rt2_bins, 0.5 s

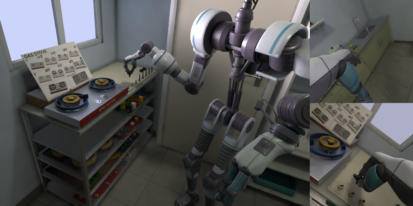R 188 -774 131, 4 -6 -100, 58 -81 7, 1, tips 21 46 152, 30 67 154, 6 68 154. L 520 422 292, 0 0 -100, -100 0 0, 119, tips 22 14 152, 30 -130 154, 6 -130 154. Base. Camera 956 575 755, -53 -68 -50, -81 58 7

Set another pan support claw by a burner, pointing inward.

0 179 144 145 128 128 57 254 128 128 128 128 128 128 128 128 128 128 128 128 128 128 128 0 128 128 128 128 128 128 128 128 128 128 128 128
